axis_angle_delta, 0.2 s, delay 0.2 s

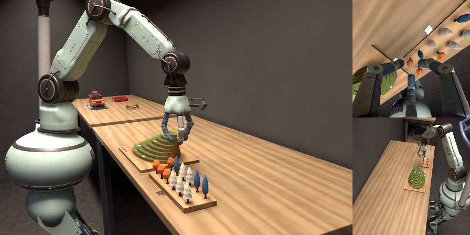R 331 -397 125, 0 0 -100, -96 -28 0, 36, tips 0 -26 146, 23 13 146, -22 13 146. Base. Camera -78 -1351 397, 38 90 -19, 92 -40 -4

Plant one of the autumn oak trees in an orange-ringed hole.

position: 0.0 0.0 0.0; gripper: 3.6; thumb: 0.0 0.0 0.0; index: 0.0 0.0 0.0; middle: 0.0 0.0 0.0
base: -5.6 -5.3 -0.2
